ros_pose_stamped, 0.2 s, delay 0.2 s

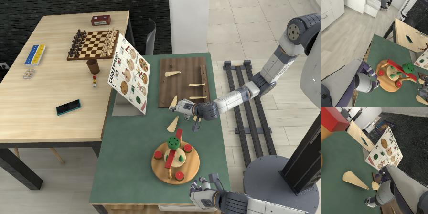R 525 -385 54, 9 -41 -91, 65 -67 37, 44, tips 15 5 126, 15 83 117, 7 44 75, -10 40 66, -21 39 59. L 621 37 194, -28 -77 -57, -91 3 41, 0, tips 15 -37 124, 16 -57 126, 6 -44 74, -10 -40 66, -22 -39 59. Base. Camera 810 367 1084, -16 -62 -77, -94 34 -9
right_pose: {position: {x: 0.5246, y: -0.3848, z: 0.0540}, orientation: {x: 0.913, y: 0.346, z: -0.033, w: 0.213}}
right_gripper: {position: 0.0438}
right_thumb: {thumb_x: 0.0154, thumb_y: 0.0045, thumb_z: 0.1256}
right_index: {index_x: 0.0154, index_y: 0.0827, index_z: 0.1174}
right_middle: {middle_x: 0.0065, middle_y: 0.0440, middle_z: 0.0747}
right_ring: {ring_x: -0.0098, ring_y: 0.0398, ring_z: 0.0661}
right_little: {little_x: -0.0213, little_y: 0.0393, little_z: 0.0594}
left_pose: {position: {x: 0.6208, y: 0.0373, z: 0.1939}, orientation: {x: 0.677, y: -0.572, z: 0.158, w: 0.435}}
left_gripper: {position: 0.0000}
left_thumb: {thumb_x: 0.0152, thumb_y: -0.0366, thumb_z: 0.1245}
left_index: {index_x: 0.0162, index_y: -0.0574, index_z: 0.1258}
left_middle: {middle_x: 0.0060, middle_y: -0.0436, middle_z: 0.0738}
left_ring: {ring_x: -0.0098, ring_y: -0.0402, ring_z: 0.0659}
left_little: {little_x: -0.0216, little_y: -0.0388, little_z: 0.0594}
base: {forward: 0.0000, left: 0.0000, turn_left: 0.000}

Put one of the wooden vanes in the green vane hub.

right_pose: {position: {x: 0.5269, y: -0.3997, z: 0.0197}, orientation: {x: 0.913, y: 0.349, z: -0.027, w: 0.211}}
right_gripper: {position: 0.0258}
right_thumb: {thumb_x: 0.0156, thumb_y: 0.0155, thumb_z: 0.1082}
right_index: {index_x: 0.0172, index_y: 0.0652, index_z: 0.1081}
right_middle: {middle_x: 0.0061, middle_y: 0.0440, middle_z: 0.0742}
right_ring: {ring_x: -0.0098, ring_y: 0.0397, ring_z: 0.0657}
right_little: {little_x: -0.0209, little_y: 0.0393, little_z: 0.0585}
left_thumb: {thumb_x: 0.0151, thumb_y: -0.0367, thumb_z: 0.1245}
left_index: {index_x: 0.0160, index_y: -0.0570, index_z: 0.1257}
left_middle: {middle_x: 0.0058, middle_y: -0.0434, middle_z: 0.0734}
left_ring: {ring_x: -0.0099, ring_y: -0.0402, ring_z: 0.0654}
left_little: {little_x: -0.0214, little_y: -0.0387, little_z: 0.0593}
